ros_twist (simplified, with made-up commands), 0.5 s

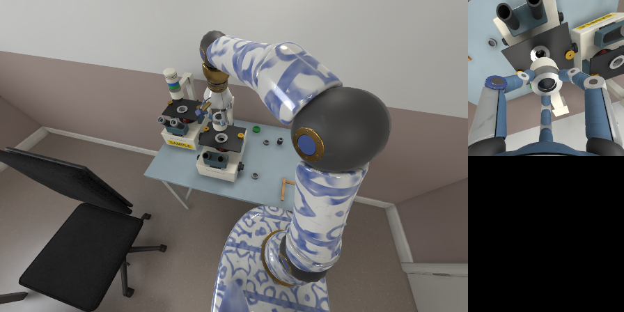R 450 306 308, 18 9 -98, 78 59 20, 44, tips 0 -29 146, 26 15 145, -27 16 146. Base. Camera 10 165 717, 55 11 -83, 19 -98 0

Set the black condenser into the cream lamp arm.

twist: {linear: {x: 0.001, y: -0.001, z: -0.006}, angular: {x: 0.00, y: 0.00, z: 0.00}}
gripper: {position: 0.051}
thumb: {thumb_x: 0.002, thumb_y: -0.055, thumb_z: 0.021}
index: {index_x: 0.064, index_y: 0.034, index_z: 0.031}
middle: {middle_x: -0.072, middle_y: 0.042, middle_z: 0.040}
cmd_vel: {linear: {x: 0.000, y: 0.000}, angular: {z: 0.000}}
